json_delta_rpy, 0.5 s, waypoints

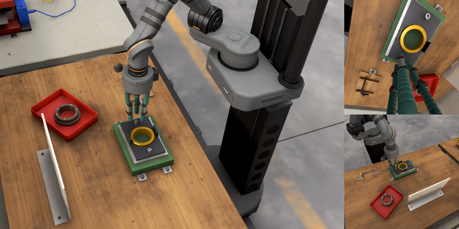R 476 59 89, 3 3 -100, 35 94 4, 32. Base. Camera 820 1041 1209, -30 -61 -73, -92 38 6

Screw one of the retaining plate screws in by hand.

{"arm": {"position": {"x": 5.6, "y": 6.3, "z": 2.5}, "rotation": {"roll": -2.0, "pitch": 2.0, "yaw": 18.7}}}
